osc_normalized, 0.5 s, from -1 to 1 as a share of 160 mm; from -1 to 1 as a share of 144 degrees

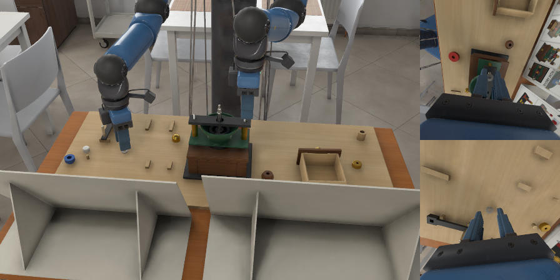R 506 -271 50, 0 0 -100, 87 50 0, 33. L 527 64 185, 0 1 -100, 100 -1 0, 16. Base. Camera 1393 53 787, -78 -7 -63, -9 100 0

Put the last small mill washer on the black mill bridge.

[0.000, 0.000, 0.000, 0.000, 0.000, 0.000, 0.30, 0.003, 0.001, -0.075, 0.000, 0.000, 0.000, 1.00, 0.000, 0.000, 0.000]
